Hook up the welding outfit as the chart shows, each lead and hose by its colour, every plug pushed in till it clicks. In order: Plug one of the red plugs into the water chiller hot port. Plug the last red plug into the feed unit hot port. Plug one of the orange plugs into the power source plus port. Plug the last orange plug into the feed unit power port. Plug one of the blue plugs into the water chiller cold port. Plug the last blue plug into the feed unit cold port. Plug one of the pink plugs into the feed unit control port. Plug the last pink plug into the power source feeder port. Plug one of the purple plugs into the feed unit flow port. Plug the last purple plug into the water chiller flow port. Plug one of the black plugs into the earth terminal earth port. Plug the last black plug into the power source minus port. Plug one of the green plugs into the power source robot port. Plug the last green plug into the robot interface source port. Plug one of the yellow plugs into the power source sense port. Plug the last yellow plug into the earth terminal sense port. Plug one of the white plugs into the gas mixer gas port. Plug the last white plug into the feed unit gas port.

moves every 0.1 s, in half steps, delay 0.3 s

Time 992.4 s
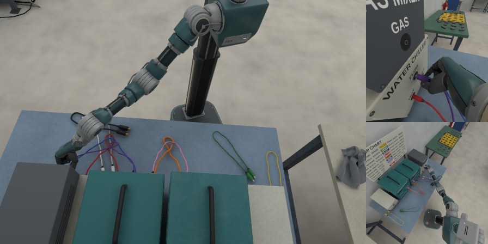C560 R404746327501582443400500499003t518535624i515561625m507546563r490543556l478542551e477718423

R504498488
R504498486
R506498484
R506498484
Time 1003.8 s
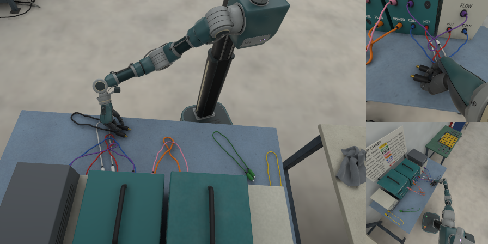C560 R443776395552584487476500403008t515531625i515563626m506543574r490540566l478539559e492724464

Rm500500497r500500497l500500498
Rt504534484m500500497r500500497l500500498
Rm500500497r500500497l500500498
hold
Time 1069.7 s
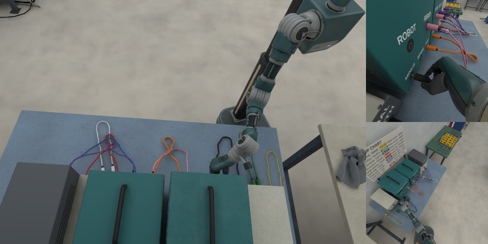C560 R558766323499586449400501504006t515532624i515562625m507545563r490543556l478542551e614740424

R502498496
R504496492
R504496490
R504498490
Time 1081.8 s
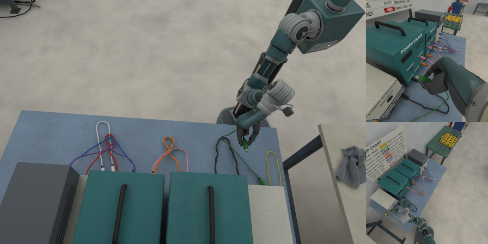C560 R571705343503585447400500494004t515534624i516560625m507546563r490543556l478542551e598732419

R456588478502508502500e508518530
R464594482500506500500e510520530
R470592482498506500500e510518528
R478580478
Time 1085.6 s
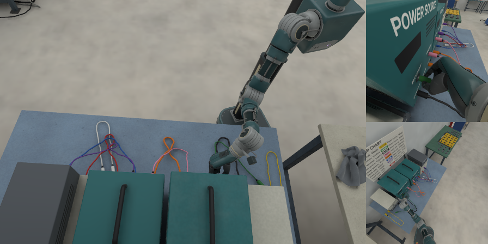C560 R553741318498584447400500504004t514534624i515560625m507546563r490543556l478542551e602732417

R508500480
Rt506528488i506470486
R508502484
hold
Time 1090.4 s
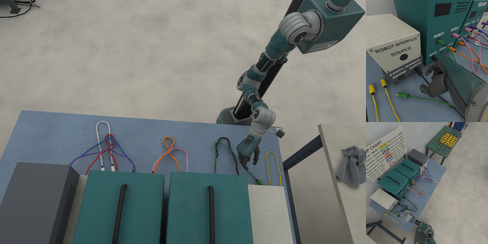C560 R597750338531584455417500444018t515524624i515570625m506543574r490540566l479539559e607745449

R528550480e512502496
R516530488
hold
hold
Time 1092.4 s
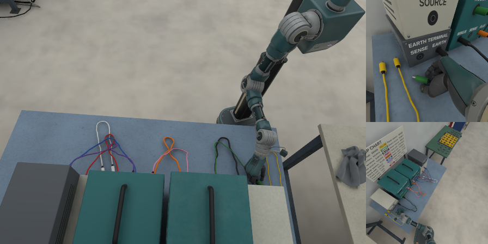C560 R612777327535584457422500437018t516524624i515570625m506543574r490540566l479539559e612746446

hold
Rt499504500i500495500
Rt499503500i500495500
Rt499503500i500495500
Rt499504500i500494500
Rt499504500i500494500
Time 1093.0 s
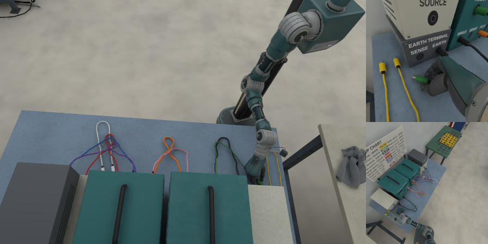C560 R612777327535583457422500437011t516528624i516564626m506543574r490540566l479539559e612746446

Rt499501500i500493500
Rt501510497i502488496m500500499r500500499l500500499
Rt502522492i504478490m500500497r500500497l500500498
R502504504500500500500t503531486i506471484l501500497
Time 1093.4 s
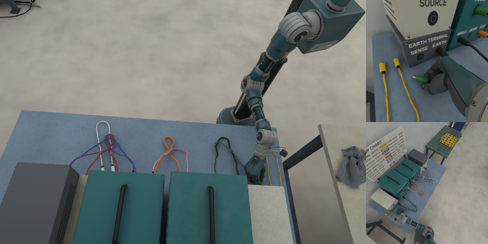C560 R612777327535583457422500437007t515530625i515560627m506543574r490540566l479539559e612746446

Rt503531487m500500497r500500497
Ri506471486m500500497r500500497l501501497
Rm500500497r500500497
Rm500500497r500500497l500500498
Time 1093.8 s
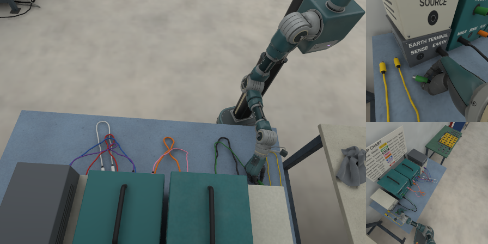C560 R612777327535583457422500437004t516532624i516558625m506544572r491540563l479539557e612746446

Rm500500497r500500497l500500498
R502500502
R502490502m500500497r499501498l500501498
R502476504
R500454504t502524491i504478490m500500497
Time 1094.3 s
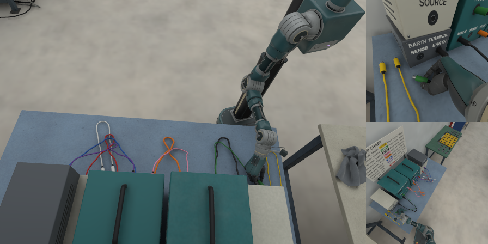C560 R612777327535583457422500437004t516532624i516558625m507544567r491540558l479540553e612746446

R500436506t501516495i502486495r500501499l500501499
R502422516500504500500t501515496i502487495m500501498
R502418532500508500500t502515496r500502499l500501499e496498504
R500426554500516500500t503517495i503485495e504504522
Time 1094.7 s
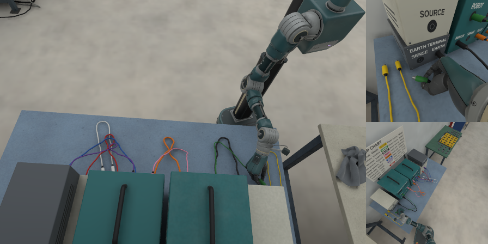C560 R612769327534583457422500437005t515531624i517558626m507544563r490541557l479541552e611746446

R497438572500522500500t504520493i503482493e512506534
R493444570502528500500t504523492i503479491e502504528
R490446554502532500500t504525490i503476489e498500508
R484448532500536500500t504528489i503473487e512500482
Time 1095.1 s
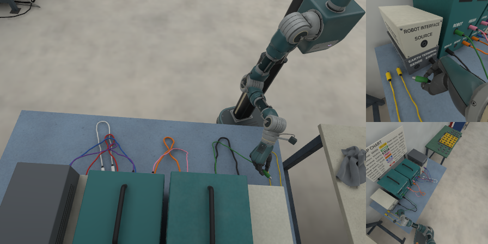C560 R611755335531583454417500444005t515532624i517559626m507545562r490542556l478542551e611746448

R482450516500538500500t505531487i504471485e512498462
R480460500502538500500e512496448
R474474486502538500500e516494442
R468490472502538500500t505528488i505474488
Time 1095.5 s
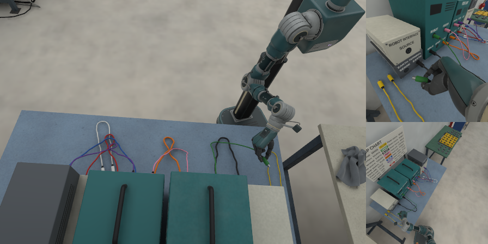C560 R607742345517583448405500469005t515532624i516558626m507545562r490543556l478542551e614746448

R466502462502536502500t504520493i503482493r500501499
R470508454502530502500t504515495i502487495
R478510450500520500500
R486508452500512500500t503516495i503484494
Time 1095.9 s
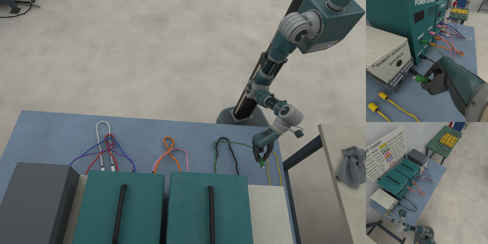C560 R600740339503584446400500495005t515532624i516558626m507545562r490543556l478542551e618745436

R492504454
R498502460t502519494i503481493
R500502470t501514496i502485495
R500500484i502486495
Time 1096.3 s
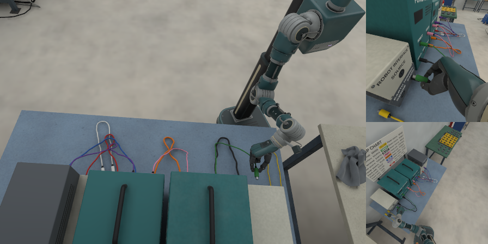C560 R597742329497585447400500506005t517532624i516559626m507545562r490543555l478542551e620742428

hold
Rt502515495
hold
R502498502
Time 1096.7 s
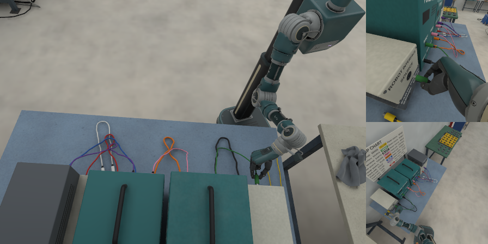C560 R596743323497585447400500505006t516532624i516559626m507545562r490543555l478542551e621740422

R502500498498498500500
R502500494e490496498
R502500492498498500500
R500498490498496500500
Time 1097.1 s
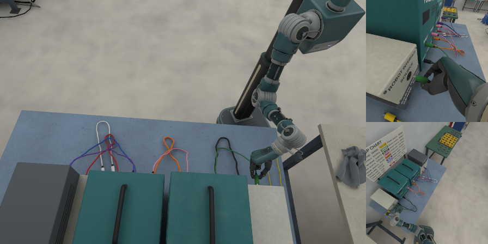C560 R596742323497585447400500505005t516532624i516559626m507545562r490543555l478542551e621740422

R502498490
R500498492
R502498494
R502498496
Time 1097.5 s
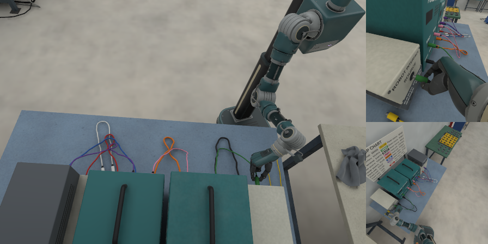C560 R596743320499584445400500503005t516532624i516559626m507545562r490543555l478542551e620739421

Rt502518494i503483493
Rt503521493i504480492
Rt503523491i504477490
Rt504526489i504474488
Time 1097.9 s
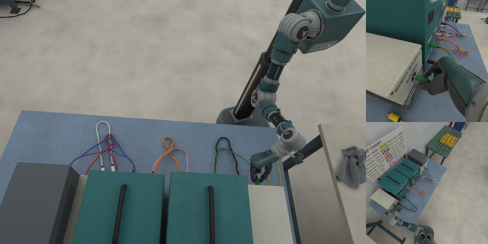C560 R596743320499584446400500503005t515532624i516559626m507545562r490543555l478542551e620739420

Rt504528488i503471486
Rt504529487i503469484
Rt505529487i505470485
hold
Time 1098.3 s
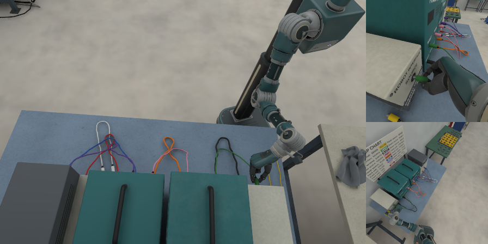C560 R596743319498584445400500503004t515533624i517559626m507545562r490543555l478542551e620739420

hold
R502498500
R504498498
R504498496
R506498492
R506498490
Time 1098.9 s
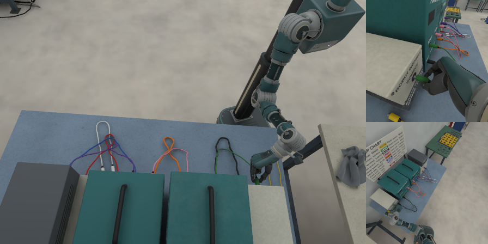C560 R596743319499584445400500503004t515533624i516559625m507545562r490543555l478542551e620739420

R506498488
R506498486
R506498486
R508500484
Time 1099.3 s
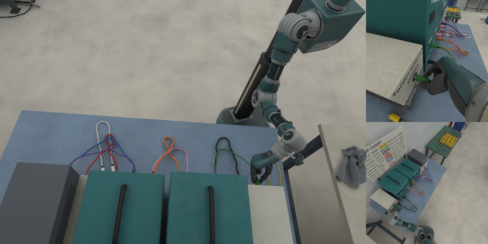C560 R596743318498584446400500503004t514533624i516559626m507545562r490543555l478542551e620738419

R508500482
R508500480t509529488
R508500480t506528488i506469485
hold
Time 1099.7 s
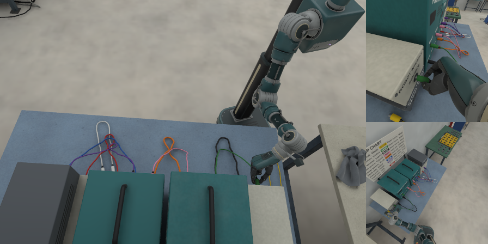C560 R596742318498584446400500504004t512534623i516560626m507545562r490543555l478542551e621737418

hold
hold
hold
R508502486
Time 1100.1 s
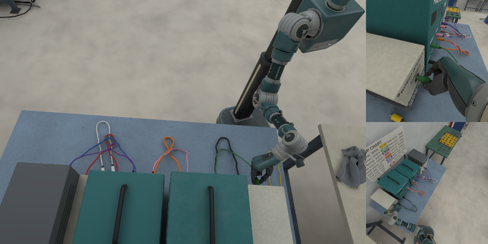C560 R597742317498584446400500504003t510535623i515560626m507545562r490543555l478542551e621737417

R510504484
R510506484
R510506484
R510506484
hold
R510502484
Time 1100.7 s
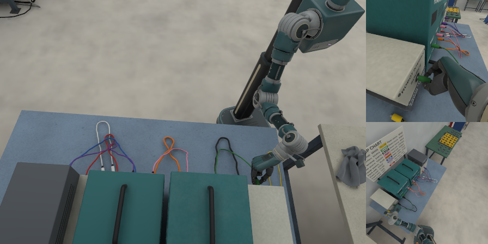C560 R597743317498584446400500504003t510535623i515560626m507545562r490543555l478542551e621737417

R510500484
R510496484
hold
R508496488
R508494490
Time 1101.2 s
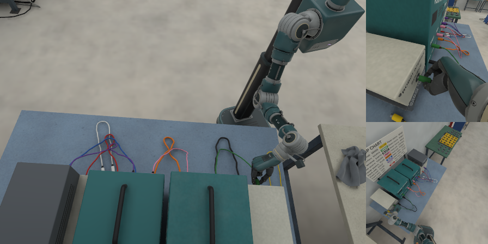C560 R597742316498584446400500504003t510535623i515561626m507545562r490543555l478542551e621737416

R508496490
R508498490
R508500490
R508502490
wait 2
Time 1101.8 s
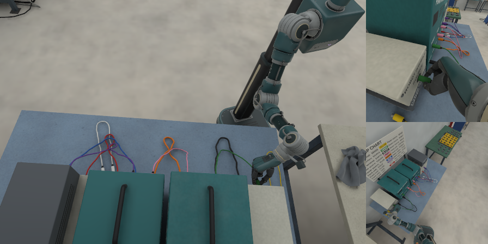C560 R597742316498584446400500504003t510535623i515561626m507545562r490543555l478542551e621737416

R506500498
R502498506t506521492i505475489
R502498506t501507498i501491497
Rt499500500i500501500
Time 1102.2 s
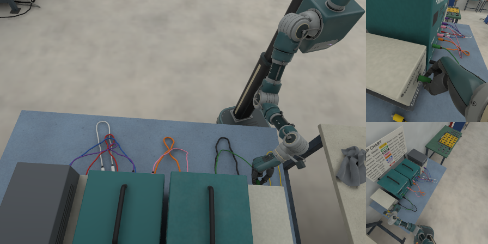C560 R597742316498584446400500504003t510535623i515560626m507545562r490543555l478542551e621737417

Rt499499500i500501500
Rt500498500i500501500
Rt500498500i500501500
Rt501495500i500505499m500500502r500499501l500499501
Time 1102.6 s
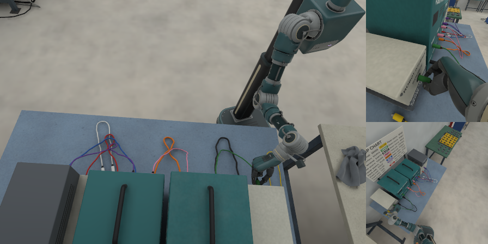C560 R597742316499584445400500503006t510533623i515563626m507545562r490543555l478542551e621737417

Rt503492501i500508499r500497503
Rt504493501i500506499m500499507r500499505l500499504
Ri500502500m500500506r500499504l501499503
R502496504t502499500m500500506r500499507l501499506
R502486512i500499500m499499505r500499505
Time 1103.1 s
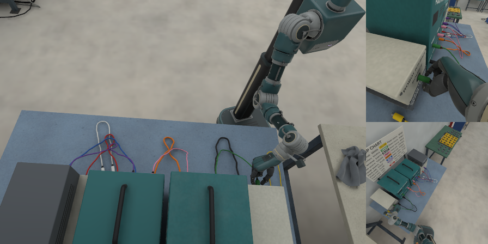C560 R597742316499584445400500503016t512526624i515570625m507545564r490541557l478541552e621737418

R502472522r500500504l500499504
R502462532t501499500m500500502l500500502
R502458542m500500501e490504508
R504464560e488510522
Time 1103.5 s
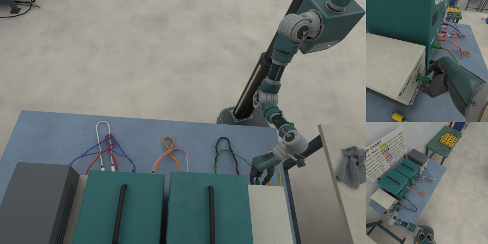C560 R597740317499584445400500503018t514525624i515570625m506543572r490540565l479539558e621738418

R503470576m500500501e490516536
R505478590e494522550
R505484594e494522556
R505488586502502500500e494518552
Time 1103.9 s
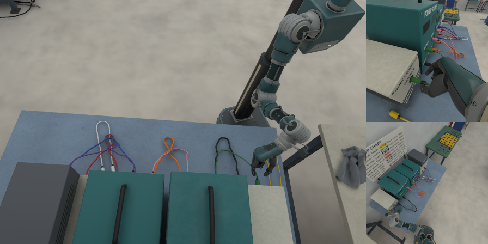C560 R597733328499584445400500503018t515524624i515570625m506543574r490540566l479539560e619740423

R505492570
R504496540
hold
hold
